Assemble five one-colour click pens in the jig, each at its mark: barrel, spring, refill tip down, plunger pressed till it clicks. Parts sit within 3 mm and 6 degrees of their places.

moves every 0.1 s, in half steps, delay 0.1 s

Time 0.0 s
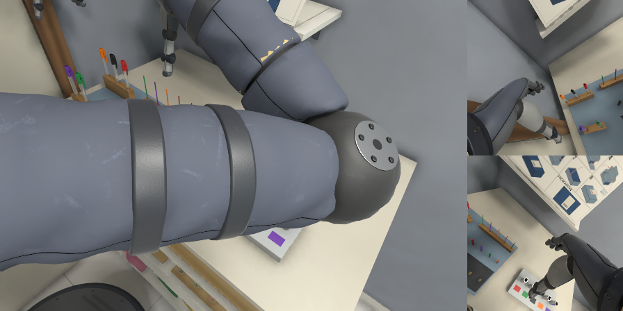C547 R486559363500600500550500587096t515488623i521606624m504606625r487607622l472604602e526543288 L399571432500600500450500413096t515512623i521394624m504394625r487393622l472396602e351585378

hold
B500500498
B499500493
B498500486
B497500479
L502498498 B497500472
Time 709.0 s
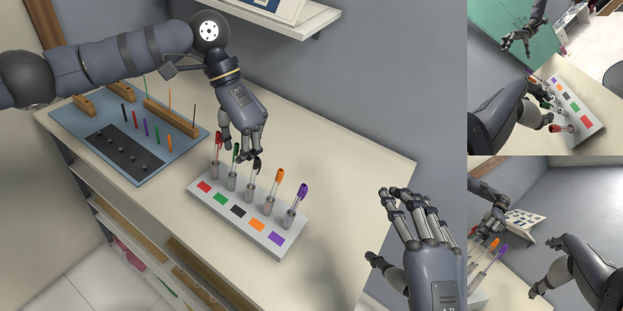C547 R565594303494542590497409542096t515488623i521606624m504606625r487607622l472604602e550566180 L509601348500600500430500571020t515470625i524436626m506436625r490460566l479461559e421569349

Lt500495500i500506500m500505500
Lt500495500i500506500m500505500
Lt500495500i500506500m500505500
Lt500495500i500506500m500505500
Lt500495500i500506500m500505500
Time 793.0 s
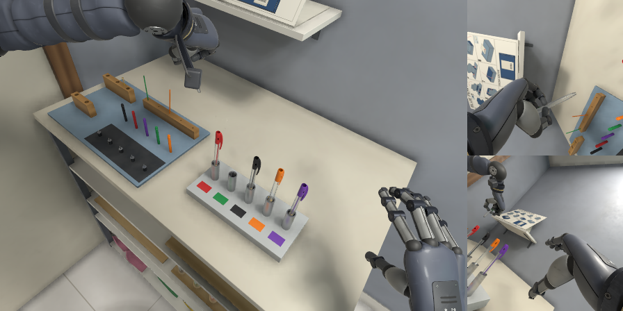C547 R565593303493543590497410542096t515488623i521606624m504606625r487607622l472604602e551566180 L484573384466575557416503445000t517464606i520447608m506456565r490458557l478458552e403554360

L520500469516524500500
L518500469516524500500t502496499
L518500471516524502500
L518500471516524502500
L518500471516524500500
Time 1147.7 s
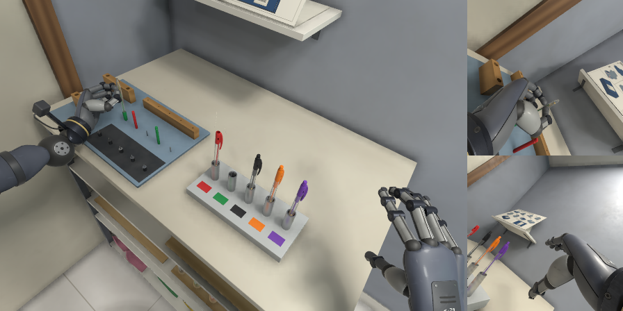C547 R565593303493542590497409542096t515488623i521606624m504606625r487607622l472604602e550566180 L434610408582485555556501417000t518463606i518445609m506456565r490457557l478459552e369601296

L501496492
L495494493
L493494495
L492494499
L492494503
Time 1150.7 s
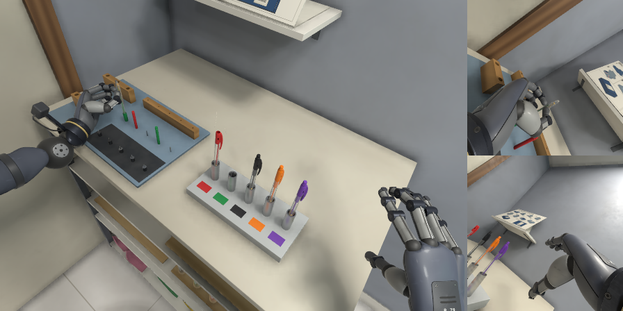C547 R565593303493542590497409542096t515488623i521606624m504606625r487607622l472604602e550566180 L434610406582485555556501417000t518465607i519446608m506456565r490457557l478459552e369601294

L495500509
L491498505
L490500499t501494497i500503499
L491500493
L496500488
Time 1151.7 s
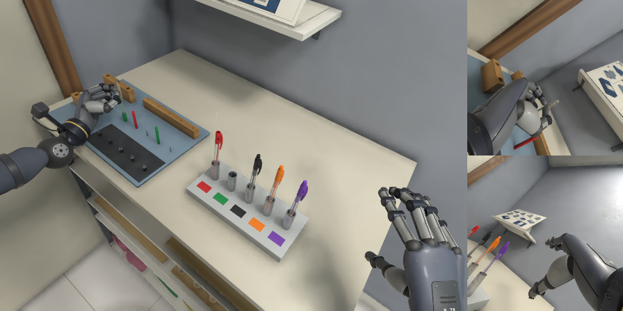C547 R565593303493542590497409542096t515488623i521606624m504606625r487607622l472604602e550566180 L434610406582485555556501417000t518464607i519445609m506456565r490457557l478459552e369601294

L495498509
L491500505
L490500499
L493500493
L497498490
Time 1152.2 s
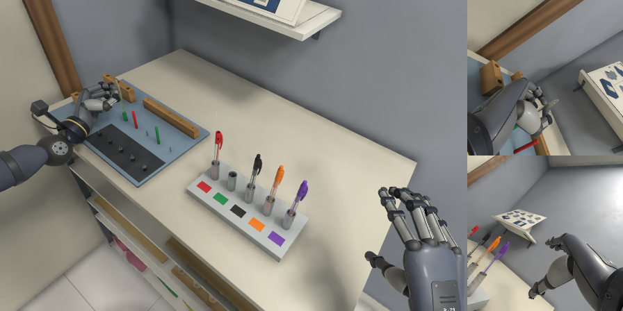C547 R565593303493542590497409542096t515488623i521606624m504606625r487607622l472604602e550566180 L433610407582485555556501417000t518463607i518445609m506456565r490457557l478459552e369601296

L504500489
L509500493
L510500501
L507500509
L501500510
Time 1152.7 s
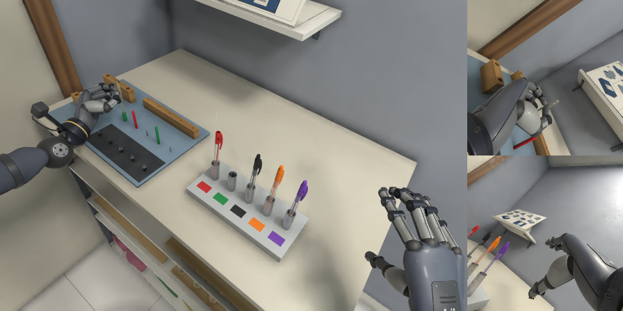C547 R565593303493542590497409542096t515488623i521606624m504606625r487607622l472604602e550566180 L434610406582485555556501417000t518463607i518445609m506456565r490457557l478459552e369601294

L495498509
L491498505i501505497
L490500499
L493500493
L497500490
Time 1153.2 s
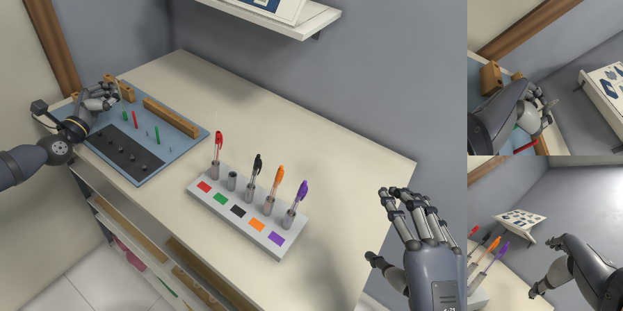C547 R565593303493542590497409542096t515488623i521606624m504606625r487607622l472604602e550566180 L433610407582485555556501417000t519463607i518445609m506456565r490457557l478459552e369601296

L505500491
L509500493
L510498501
L507498507
L501500510
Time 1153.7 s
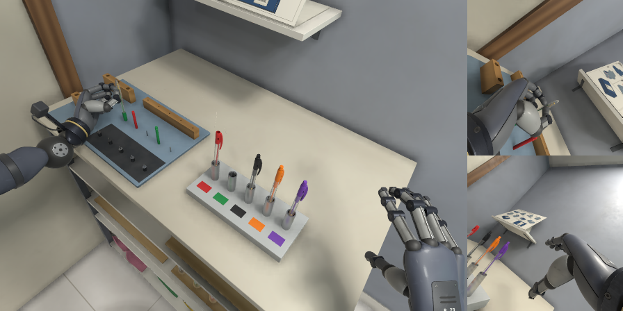C547 R565593303493542590497409542096t515488623i521606624m504606625r487607622l472604602e550566180 L434610406582485555556501417000t518463607i518445609m506456565r490457557l478459552e369601294

L495500509
L491500505
L490500499
L493500493t499496498i501505496
L499498490
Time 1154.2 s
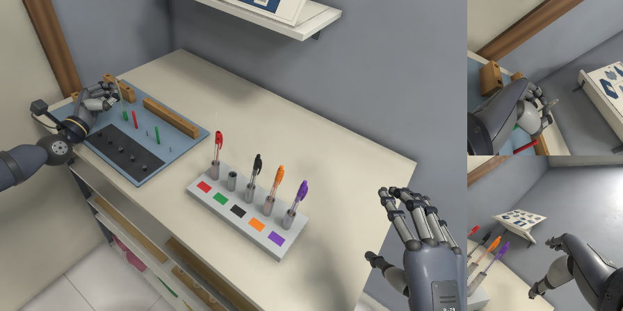C547 R565593303493542590497409542096t515488623i521606624m504606625r487607622l472604602e550566180 L433610407582485555556501417000t519463607i518445609m506456565r490457557l478459552e369601296

L504500489
L509500493
L510500501
L507498509
L502500512
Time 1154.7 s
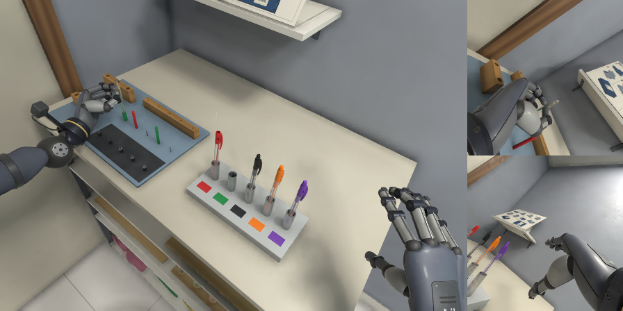C547 R565593303493542590497409542096t515488623i521606624m504606625r487607622l472604602e550566180 L434610406582485555556500417000t518464607i519445608m506456565r490457557l478459552e370601294

L496500511
L490498503
L488498498
L493500493
L499500490
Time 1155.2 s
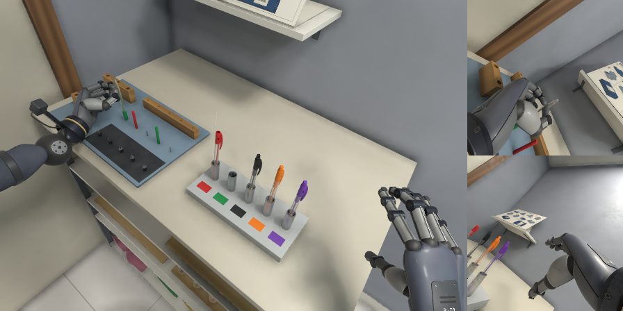C547 R565593303493542590497409542096t515488623i521606624m504606625r487607622l472604602e550566180 L433610407582485555556501417000t518464607i519445608m506456565r490457557l478459552e369601295

L504500489
L509500495
L510500501
L507500507
L501500510
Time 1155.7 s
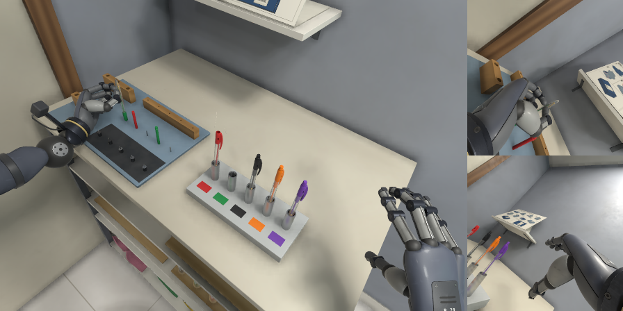C547 R565593303493542590497409542096t515488623i521606624m504606625r487607622l472604602e550566180 L434610406582485555556500417000t517464607i519445608m506456565r490457557l478459552e370601294

L496498511
L491498505
L488500500
L492500497
hold
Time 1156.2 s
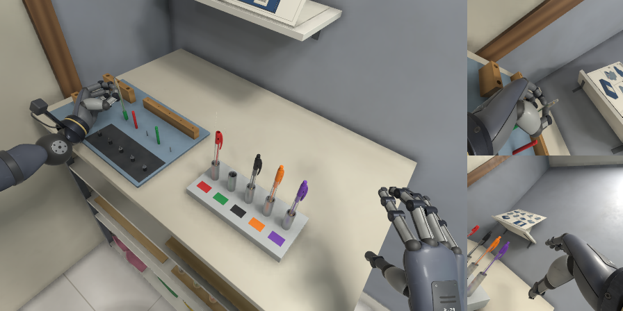C547 R565593303493542590497409542096t515488623i521606624m504606625r487607622l472604602e550566180 L433610408582485555556501417000t518464607i519445608m506456565r490457557l478459552e369601295

hold
hold
L504502497
L505506495
L503506495
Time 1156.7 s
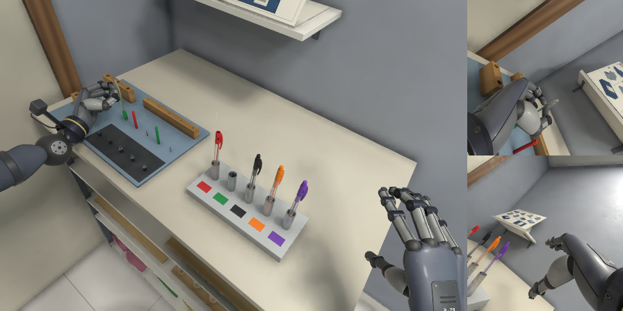C547 R565593303493542590497409542096t515488623i521606624m504606625r487607622l472604602e550566180 L433610407582485555556501417000t517464607i519445608m506456565r490457557l478459552e369601295

L502506498
hold
hold
hold
Li501503499
Lt500497498m500500501r500501501l500501501
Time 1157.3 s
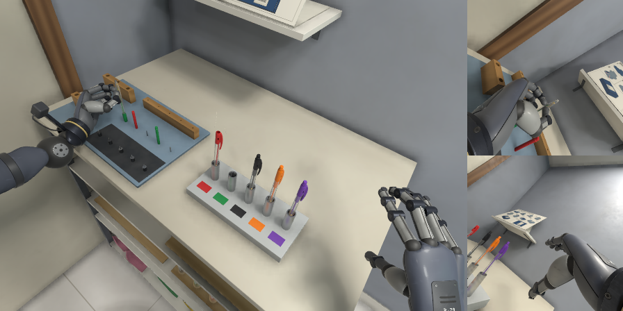C547 R565593303493542590497409542096t515488623i521606624m504606625r487607622l472604602e550566180 L433611407582485555556501417000t518464607i519445608m506456565r490457557l478459552e369601295

Li500502499m500500502r500501502l500501502
Lm500501503r500501503
Lt500498499i500502499m500501503r500500503l501501502
Lm500500503r500500503l501501502
Lt500499499i500502499m500500502r500500501
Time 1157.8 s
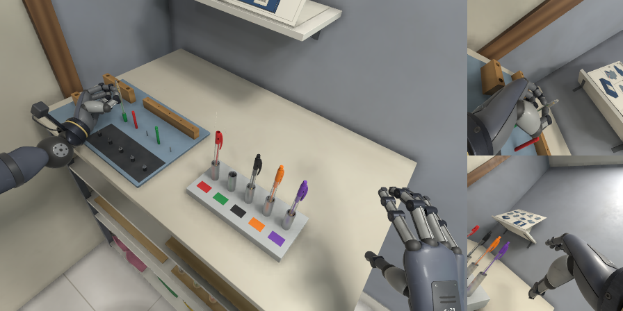C547 R565593303493542590497409542096t515488623i521606624m504606625r487607622l472604602e550566180 L433611407582485555556501417000t517464606i519445609m506457567r490459560l478460554e369601295

Lt500499500i500501500m500500499r500500499l500499499
Lt500501500i500499500l500500499
Lt500502500i500498500l500500499
Lt500504500i500496500l500500499
Lt500506501i499493500m500500502r500500502l500500502
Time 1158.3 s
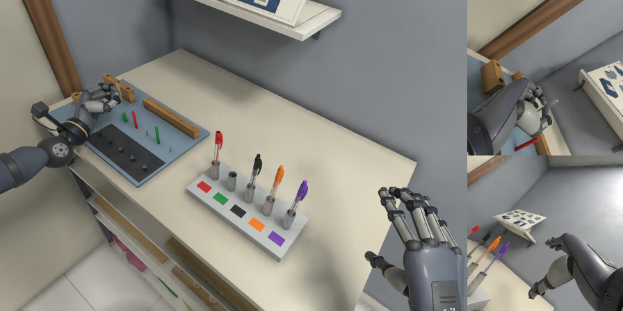C547 R565593303493542590497409542096t515488623i521606624m504606625r487607622l472604602e550566180 L433611407582485555556501417000t517464606i519444609m506457567r490459560l478460555e369601295

Lt500504500i499494499m500500504r500501503l501501502
Lm500500505l501501503
Lm500501503r500501503l501501502
Lm500500502r500500502l500500502
Lm500499502r500500502
